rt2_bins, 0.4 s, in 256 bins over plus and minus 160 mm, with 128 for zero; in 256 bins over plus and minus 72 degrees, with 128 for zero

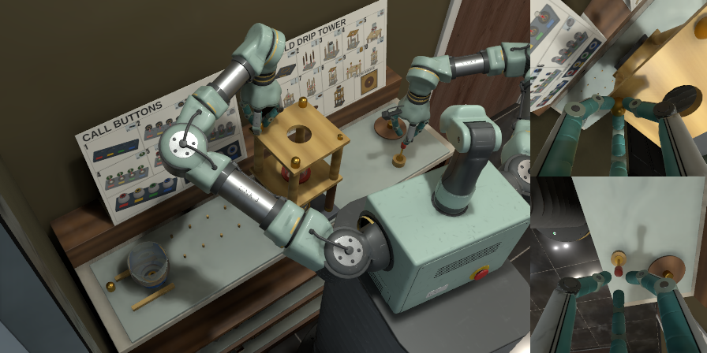R 434 -247 139, 0 0 -100, 84 -54 0, 25, tips 0 -21 146, 18 10 147, -18 10 146. L 460 206 357, 1 4 -100, -5 -100 -5, 15, tips 0 15 145, 14 -7 145, -14 -8 145. Base. Camera -392 571 1345, 56 -25 -79, -41 -91 0

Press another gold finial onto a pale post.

0 128 128 128 128 128 128 210 128 128 128 128 128 128 128 128 128 128 128 125 128 128 128 255 128 141 137 144 119 143 112 119 144 128 128 128
